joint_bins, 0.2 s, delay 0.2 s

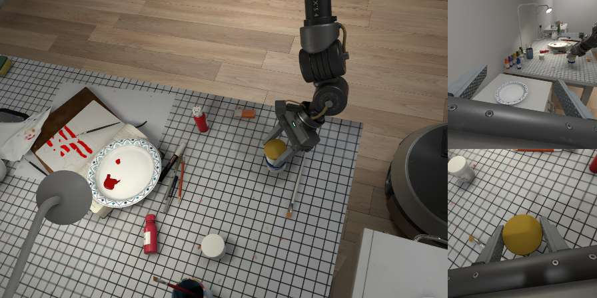R joints 17 83 -65 107 -13 -55 -45, 381 -652 85, 43 -53 -73, -78 -63 0, 56. L joints 20 28 -22 127 -46 -13 -144, 471 41 328, 41 -90 -10, -87 -36 -33, 110. Torso joints 796. Camera 798 -505 919, -41 -28 -87, -32 93 -15

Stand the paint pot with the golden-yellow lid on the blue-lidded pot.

128 128 128 128 128 128 128 115 128 128 128 128 128 128 128 255 128
